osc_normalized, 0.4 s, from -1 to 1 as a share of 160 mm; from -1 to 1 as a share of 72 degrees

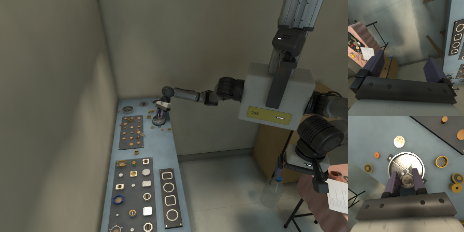R 28 -653 44, 50 -14 -85, -28 -96 0, 31. L 580 62 386, 0 0 -100, 0 -100 0, 94. Camera 1078 -129 914, -74 -30 -60, -36 93 -1

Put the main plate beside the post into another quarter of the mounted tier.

[0.159, -0.059, 0.109, 0.046, 0.115, -0.134, 0.22, 0.000, 0.000, 0.000, 0.000, 0.000, 0.000, -1.00]
